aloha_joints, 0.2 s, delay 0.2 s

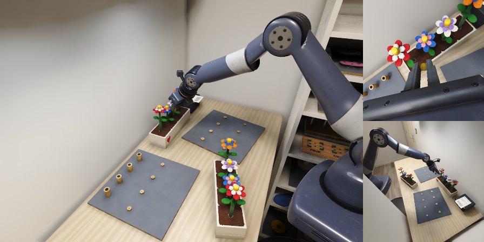R joints -9 56 64 -10 27 16, 742 89 207, 56 1 -83, 1 -100 0, 15. Torso joints 580. Base. Camera 86 654 733, 60 -56 -57, -68 -73 -1
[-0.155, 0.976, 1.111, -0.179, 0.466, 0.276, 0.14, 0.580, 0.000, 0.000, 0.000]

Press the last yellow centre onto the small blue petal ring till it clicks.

[-0.013, 1.089, 0.812, -0.036, 0.639, 0.051, 0.05, 0.580, 0.000, 0.000, 0.000]
